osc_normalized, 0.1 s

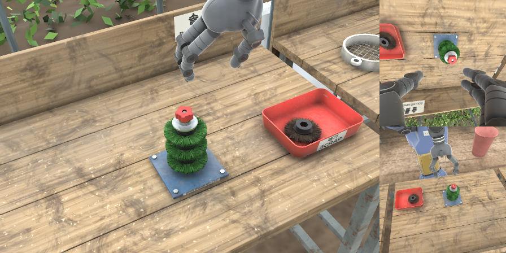R 727 -138 302, 34 4 -94, 30 94 15, 90, tips 0 -57 177, 15 56 178, -15 55 178. Base. Camera 245 347 746, 56 -49 -67, -68 -73 -4

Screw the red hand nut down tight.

[-0.029, -0.044, 0.023, -0.010, -0.023, 0.023, -0.19, 0.000, 0.000, 0.000, 0.000, 0.000, 0.000, 0.000, 0.000, 0.000, 0.000, 0.000, 0.000]
